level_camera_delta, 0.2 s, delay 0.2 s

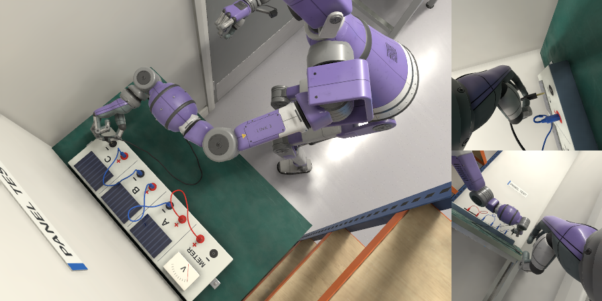R -22 1071 720, -56 57 -60, -39 -82 -42, 11, tips 18 29 106, 18 66 108, 6 44 74, -10 40 66. L -364 1027 338, -14 36 -92, 99 10 -11, 1, tips 16 -34 106, 19 -55 108, 7 -45 62, -10 -43 56. Base. Camera 1123, -1 96 29, 100 1 0

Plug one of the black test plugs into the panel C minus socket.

R500500500500500500501t500500500i500500500m500500500r500500500 L500510501500500504499t502488494i503513492m500499500r500500500 B500500500
